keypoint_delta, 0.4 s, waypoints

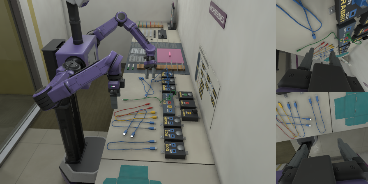R -109 621 891, 0 100 0, -6 0 -100, 94. L 92 815 1478, -2 75 -66, 78 -40 -48, 50. Base. Camera 951, 0 54 84, 100 0 0

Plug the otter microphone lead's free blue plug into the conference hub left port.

R500500500 L499577468460471476436422452 B500500500
